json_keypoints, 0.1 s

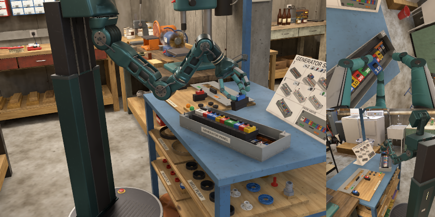R 668 23 191, 59 -30 -75, -13 -95 27, 51, tips 0 -30 152, 35 20 153, -27 16 153. Base. Camera 920 -1188 576, -42 84 -34, 90 42 -6
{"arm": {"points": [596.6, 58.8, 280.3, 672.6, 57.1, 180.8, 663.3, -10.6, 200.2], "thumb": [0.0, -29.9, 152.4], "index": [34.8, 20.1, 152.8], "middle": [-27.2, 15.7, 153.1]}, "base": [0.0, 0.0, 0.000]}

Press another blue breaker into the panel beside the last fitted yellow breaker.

{"arm": {"points": [652.1, 13.1, 281.7, 722.8, 5.5, 181.0, 717.5, -48.3, 197.2], "thumb": [0.0, -18.9, 148.5], "index": [34.9, 19.4, 152.8], "middle": [-13.1, 7.4, 147.5]}}
